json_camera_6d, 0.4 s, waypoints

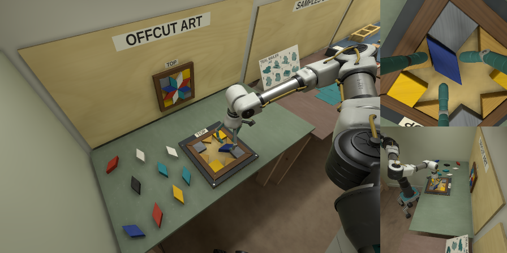R 195 86 903, 4 69 72, -77 48 -42, 52, tips 0 -33 199, 28 16 199, -28 16 199. Base. Camera 788, -5 -68 -73
{"arm": {"position": [0.195, 0.086, 0.903], "rotation": [0.637, 0.538, -0.552, -0.770, 0.481, -0.421], "gripper": 0.052, "thumb": [0.000, -0.033, 0.199], "index": [0.028, 0.016, 0.199], "middle": [-0.028, 0.016, 0.199]}, "base": [0.000, 0.000, 0.000]}

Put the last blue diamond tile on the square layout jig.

{"arm": {"position": [0.085, 0.151, 0.830], "rotation": [0.542, 0.592, -0.597, -0.839, 0.418, -0.348], "gripper": 0.052, "thumb": [0.000, -0.032, 0.200], "index": [0.028, 0.017, 0.199], "middle": [-0.028, 0.017, 0.199]}, "base": [0.000, 0.000, 0.000]}
